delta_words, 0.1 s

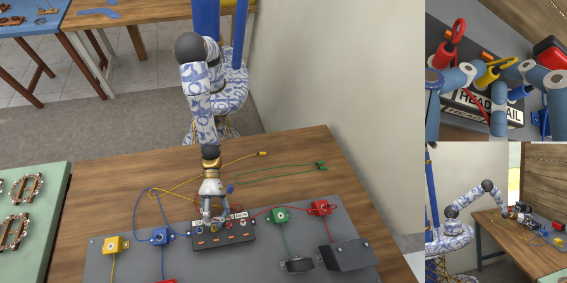R -12 685 97, 2 32 -95, -98 -16 -7, 19, tips 0 -21 146, 14 10 145, -10 10 144. Base. Camera 764, -2 85 52, 100 2 0

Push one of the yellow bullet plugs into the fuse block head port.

R up 4 away 18 tipaway 1 tipright 1 open 16t500496501i508502502m486502503 B500500500
